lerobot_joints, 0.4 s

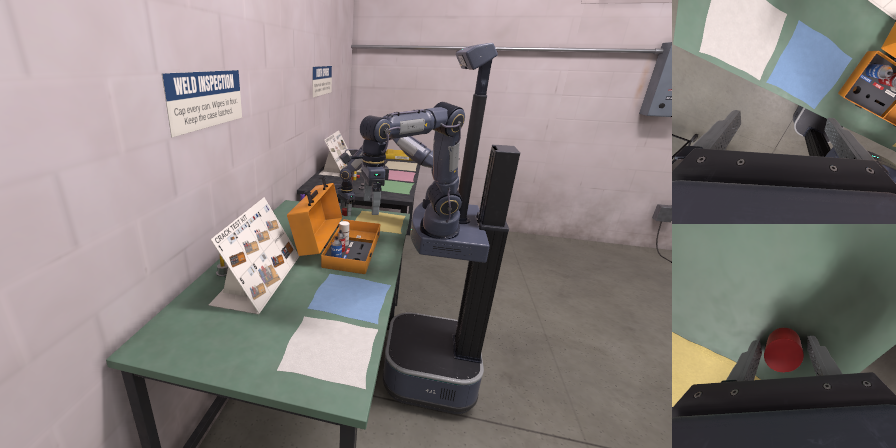R joints 2 59 -16 78 -9 40 -45, 552 -282 18, 0 0 -100, 66 -75 0, 59. L joints 18 7 -32 70 -9 89 -29, 296 569 402, 0 0 -100, 36 -93 0, 110. Torso joints 569. Base. Camera 148 1643 804, 21 -89 -40, -97 -24 2
{"right_j1.pos": 2.1, "right_j2.pos": 58.9, "right_j3.pos": -16.0, "right_j4.pos": 78.5, "right_j5.pos": -9.3, "right_j6.pos": 40.4, "right_j7.pos": -44.6, "right_grip.pos": 54, "left_j1.pos": 18.4, "left_j2.pos": 6.5, "left_j3.pos": -31.7, "left_j4.pos": 70.0, "left_j5.pos": -9.4, "left_j6.pos": 89.2, "left_j7.pos": -29.4, "left_grip.pos": 100, "t1.pos": 568.9, "forward.pos": 0.0, "left.pos": 0.0, "turn_left.pos": 0.0}

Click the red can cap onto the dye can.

{"right_j1.pos": 2.1, "right_j2.pos": 58.9, "right_j3.pos": -16.0, "right_j4.pos": 78.4, "right_j5.pos": -9.4, "right_j6.pos": 40.6, "right_j7.pos": -44.6, "right_grip.pos": 50, "left_j1.pos": 18.4, "left_j2.pos": 6.5, "left_j3.pos": -31.7, "left_j4.pos": 70.0, "left_j5.pos": -9.4, "left_j6.pos": 89.2, "left_j7.pos": -29.4, "left_grip.pos": 100, "t1.pos": 568.9, "forward.pos": 0.0, "left.pos": 0.0, "turn_left.pos": 0.0}
